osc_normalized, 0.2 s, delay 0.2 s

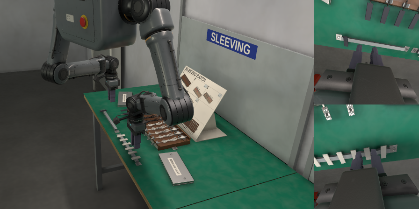R 124 -89 55, 0 0 -100, -32 -95 0, 23. L 272 288 116, 0 0 -100, -34 -94 0, 23. Base. Camera -681 -1003 809, 65 64 -41, 71 -70 4

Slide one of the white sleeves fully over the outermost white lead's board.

[-0.043, 0.018, -0.093, 0.000, 0.000, 0.000, 0.51, 0.000, 0.000, 0.000, 0.000, 0.000, 0.000, 0.50, 0.000, 0.000, 0.000]
